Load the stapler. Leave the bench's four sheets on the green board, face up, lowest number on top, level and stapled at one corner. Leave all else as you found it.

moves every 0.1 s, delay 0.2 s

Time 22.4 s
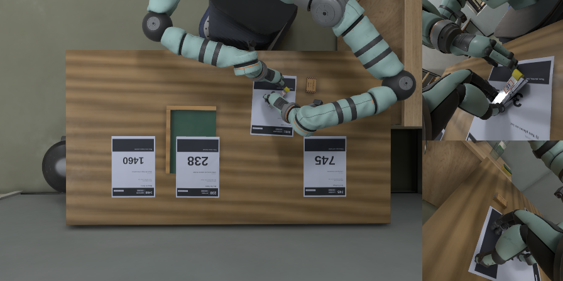C591 R554825300500600500596500470051t512508605i518572605m503572605e465786334 L558823280500600500576500435011t512476604i517453606m504451605e641777289

L497499495
L497498495
L496499496
Rt502498500m501499500 L497499496
hold
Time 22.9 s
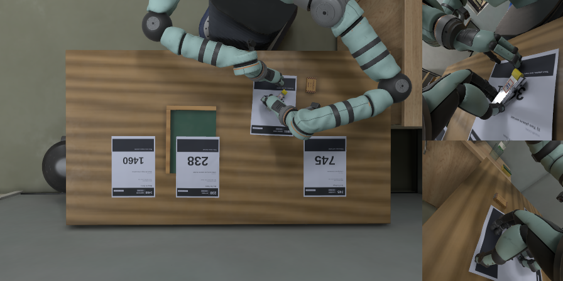C591 R554825300501600500596499470051t512508605i518572605m503571606e464787334 L556823277500600500576500435011t513475604i517452606m504450605e639779287

Rt502498499 L499500498t504474490i499522489m499506498
hold
hold
hold
hold
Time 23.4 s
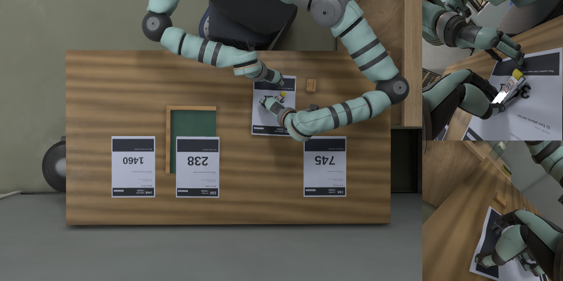C591 R554825300501600500596499470052t513507604i518572605m503571605e464787334 L555823276500600500576500435011t513475604i518453606m503450606e638779286

hold
Rt502498501m501500500
hold
hold
Rm500500501
hold
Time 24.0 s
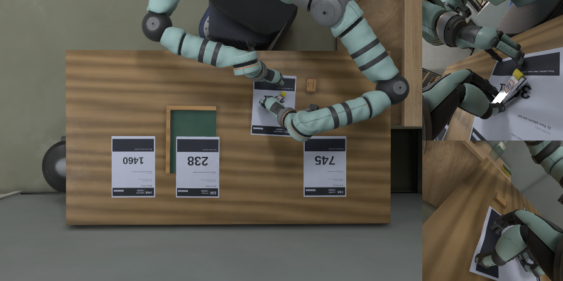C591 R554825300501600500596499470052t512507604i518572605m504571605e464787334 L555823276500600500576500435011t513475604i518453606m503450606e638779286

hold
R499503502500500500500
hold
hold
hold
Lt504475490m501507497
Rm500501500
hold
Rt503497500
hold
hold
Rt503496500m500500501
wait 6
Rm500501501
hold
Rt504496501
hold
hold
hold
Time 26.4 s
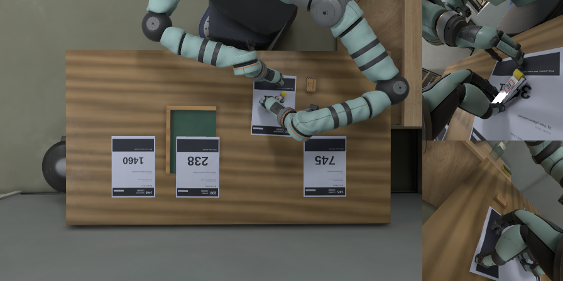C591 R554825300501600499596499471052t512507605i518572605m503571605e464787334 L555823276500600500576500435011t513475604i518453606m503450606e638779286

Rt502501500i500496500m500498500
Rt501512499i500490500m500495499
Rt502523496i500484498m500491498
Rt502525495i500485497m500490498
Rt502519496i500490498m500491499
